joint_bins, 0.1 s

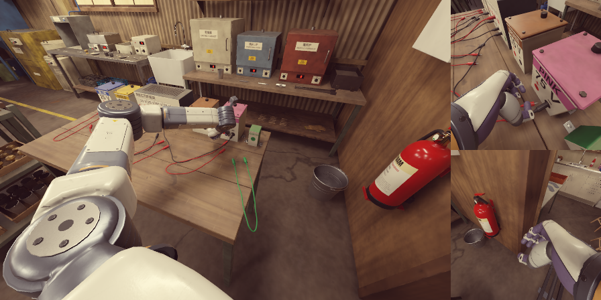R joints 113 66 -89 126 -115 95 -58, 525 -289 302, 42 28 -86, 55 -84 0, 22, tips 15 29 124, 21 65 126, 4 65 125, -12 66 122, -28 68 109. L joints 85 62 -98 91 -133 78 -32, 630 473 59, 52 -7 -85, 12 -98 16, 12, tips 17 -28 106, 17 -66 108, 6 -44 73, -10 -40 63, -22 -40 58. Torso joints 664. Base. Head 39 41. Camera 116 53 543, 59 47 -66, 62 -78 0

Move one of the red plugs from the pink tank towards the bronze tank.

128 128 128 128 128 128 128 57 128 128 128 128 128 128 128 128 128 128 128 128 128 128 128 127 133 126 132 120 122 121 30 128 128 128 128 128 128 128 128 128 128 128 129 128 128 128 128 128 128 128 128 128
